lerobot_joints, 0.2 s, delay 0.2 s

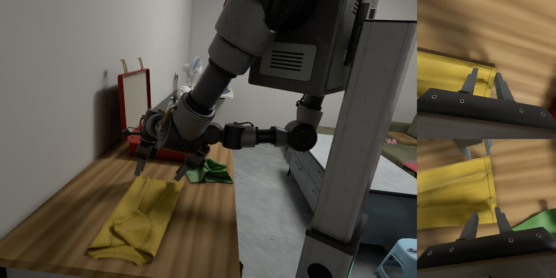R joints 1 -6 -35 87 6 -59 -9, 443 38 52, 42 31 -85, 61 -80 0, 38. L joints 27 1 -33 65 -12 -81 77, 568 123 52, 20 14 -97, 56 -83 0, 38. Torso joints 945. Base. Camera -194 770 520, 55 -78 -31, -79 -60 10
{"right_j1.pos": 0.7, "right_j2.pos": -6.1, "right_j3.pos": -35.2, "right_j4.pos": 86.7, "right_j5.pos": 6.1, "right_j6.pos": -59.1, "right_j7.pos": -9.4, "right_grip.pos": 34, "left_j1.pos": 26.6, "left_j2.pos": 0.9, "left_j3.pos": -32.9, "left_j4.pos": 64.6, "left_j5.pos": -12.4, "left_j6.pos": -80.8, "left_j7.pos": 77.0, "left_grip.pos": 34, "t1.pos": 945.3, "forward.pos": 0.0, "left.pos": 0.0, "turn_left.pos": 0.0}

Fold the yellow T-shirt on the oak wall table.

{"right_j1.pos": 2.5, "right_j2.pos": -7.0, "right_j3.pos": -35.1, "right_j4.pos": 81.6, "right_j5.pos": 5.8, "right_j6.pos": -60.1, "right_j7.pos": -9.5, "right_grip.pos": 34, "left_j1.pos": 27.4, "left_j2.pos": -1.2, "left_j3.pos": -28.6, "left_j4.pos": 57.6, "left_j5.pos": -13.9, "left_j6.pos": -77.1, "left_j7.pos": 74.6, "left_grip.pos": 34, "t1.pos": 945.3, "forward.pos": -0.2, "left.pos": 0.0, "turn_left.pos": 0.0}
